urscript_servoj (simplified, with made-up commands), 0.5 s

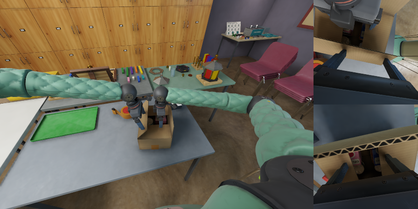R joints 56 52 -71 122 67 -93 -9, 622 -207 142, 0 0 -100, -96 27 0, 110. L joints 96 25 -111 117 91 -56 -17, 595 -88 208, -8 -26 -96, -96 28 1, 109. Torso joints 747. Base. Camera 143 -27 751, 69 -22 -68, -31 -95 0
right: servoj([0.9743, 0.9053, -1.2422, 2.1236, 1.1780, -1.6228, -0.1553])
right: rq_move(0)
left: servoj([1.6773, 0.4376, -1.9374, 2.0352, 1.5966, -0.9741, -0.3004])
left: rq_move(1)
set_torso([0.747])
set_base([0.000, 0.000, 0.0000])

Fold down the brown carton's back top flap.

right: servoj([0.9729, 0.9025, -1.2440, 2.1191, 1.1745, -1.6216, -0.1535])
left: servoj([1.5709, 0.4297, -1.9470, 2.0009, 1.5127, -0.8631, -0.3055])
set_base([0.000, 0.000, -0.0005])
